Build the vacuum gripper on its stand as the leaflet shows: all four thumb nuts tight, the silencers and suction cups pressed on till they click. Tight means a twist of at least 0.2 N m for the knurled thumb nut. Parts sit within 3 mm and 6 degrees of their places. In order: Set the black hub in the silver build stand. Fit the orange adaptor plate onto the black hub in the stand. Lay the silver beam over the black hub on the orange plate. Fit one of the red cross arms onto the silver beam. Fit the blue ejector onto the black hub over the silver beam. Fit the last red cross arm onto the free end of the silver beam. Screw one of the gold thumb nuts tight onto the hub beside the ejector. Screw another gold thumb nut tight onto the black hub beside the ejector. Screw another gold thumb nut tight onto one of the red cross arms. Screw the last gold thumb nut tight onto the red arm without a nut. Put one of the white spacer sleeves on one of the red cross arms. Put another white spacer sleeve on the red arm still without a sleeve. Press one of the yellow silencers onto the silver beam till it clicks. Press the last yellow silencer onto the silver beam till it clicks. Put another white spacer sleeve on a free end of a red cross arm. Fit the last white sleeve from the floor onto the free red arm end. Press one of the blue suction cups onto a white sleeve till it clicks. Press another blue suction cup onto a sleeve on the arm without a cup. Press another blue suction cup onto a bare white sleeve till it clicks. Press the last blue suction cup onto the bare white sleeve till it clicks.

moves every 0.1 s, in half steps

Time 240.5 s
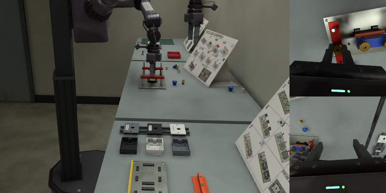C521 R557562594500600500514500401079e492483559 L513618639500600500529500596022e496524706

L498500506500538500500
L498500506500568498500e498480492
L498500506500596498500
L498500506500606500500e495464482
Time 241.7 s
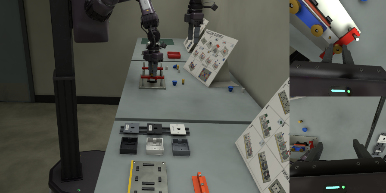C521 R558562594500600500513500401079e492483559 L513618639500600500559500419022e494510701

L496500506500608500500e500500496
L496500506500608500500e502506500
L496500506500608498500e502508500
L496500506500608498500e500504500
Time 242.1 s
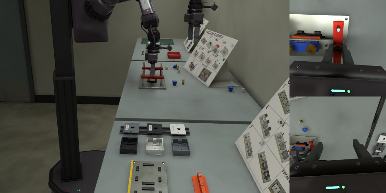C521 R557562594500600500513500401079e492483558 L513618639500600500481500402022e494510701

L496500506500608500500e500502498
L496500508500608500500e500502498
L496500508500608500500e500500498
L496500508500608500500e500502496
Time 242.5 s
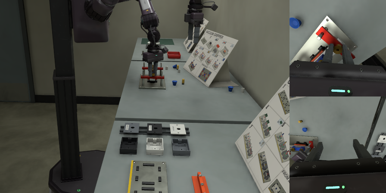C521 R557561594500600500513500401079e492483559 L513618639500600500415500448022e494510701

L496500508502608500500e500504496
L496500508502608500500e500502498
L496500508500608500500e498496496
L498500508500608500500e500502498
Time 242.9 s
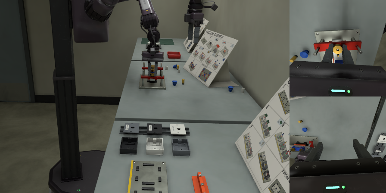C521 R557562594500600500514500401079e492483559 L513618639500600499404500527022e494509701

L498500508502608498500e502508500
L498500508502606498500e498496494
L498500508500598500510e495484488
L498500508500556500509e496490492
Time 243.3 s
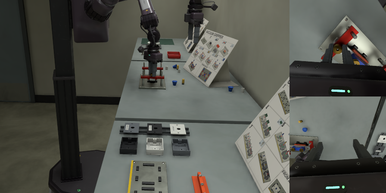C521 R557561594500600500514500401079e492483559 L513618639499600500447500585022e493508700

L498498508502502498500
L498498508502448498500
L500498502500410500500
L498500500498396500500
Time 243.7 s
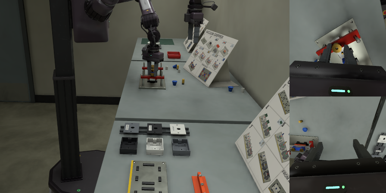C521 R557561594500600500514500401079e492483559 L513618640499600500415499553031e494511702

L498500500500392498500
L498500502500392500500
L496498502500394500500
L498498502500392500500
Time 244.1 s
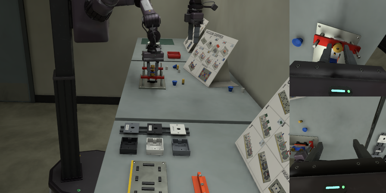C521 R557562594500600500513500401079e492483558 L513618639500600500404500473031e496519705

L498498502500392500500e502518504
L498500502500394500500e500506498
L498500502500394498500e500500496
L496498500500392500500e500506498
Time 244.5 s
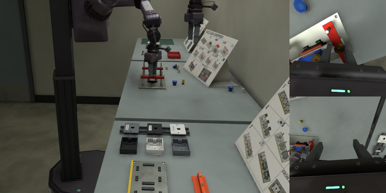C521 R557561594500600500514500401079e492482558 L513618640500600500455500411031e496522706

L496498500500392500500e500500498
L498498502500392500500e498498492
L498498502500392500500e500504498
L496500502500392500500e500500496
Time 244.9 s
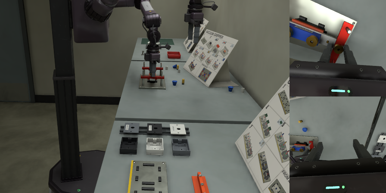C521 R557561594500600500514500401079e491483559 L513618639500600500535500406031e496522706

L498498502500392500500e500498496
L498498502500394500500e500502498
L498500502500394500500e500508498
L496500502500392500500e500504498
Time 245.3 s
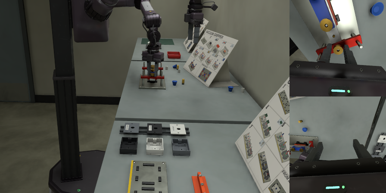C521 R557562594500600500513500401079e492483558 L513618640500600500593500462031e496522706

L496498502500392500500e500498498
L498498502500392500500e500502498
L498498502500392500500e500500498
L498498502500392500500e500500498
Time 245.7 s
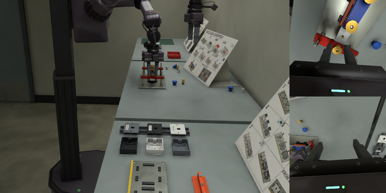C521 R557561594500600500514500401079e492483558 L513618640500600500590500543031e496522706

L498498500500392500500e500500496
L498498500500392500500
L496500502500400500469e502524504
L496500504500432500500
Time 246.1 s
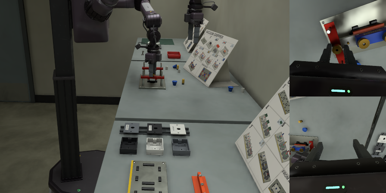C521 R557562594500600500514500401079e492483558 L513618640500600500535500593031e496525707

L498498502500468500500
hold
hold
hold
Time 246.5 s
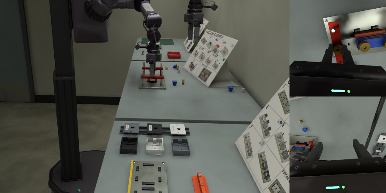C521 R557562594500600500514500401079e491483559 L513618639500600500528500596022e496526707

hold
hold
hold
hold
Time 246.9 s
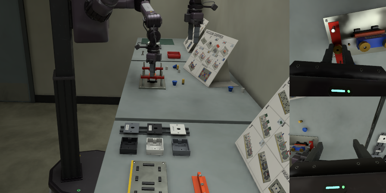C521 R557562594500600500513500401079e492483559 L513618639500600500528500596022e496526707

L498500506500516500500
L498500506500538500500
L498500506500568500500
L498500506500594500500e499472490
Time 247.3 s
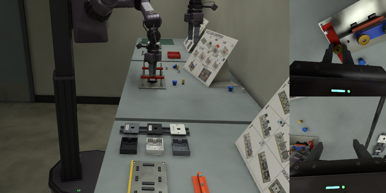C521 R557562594500600500513500401079e492483559 L513618639500600500562500579022e496524707

L498500504500606498500
L498500504500608498500
L498500504500610500500e495464486
L498500504500608500500
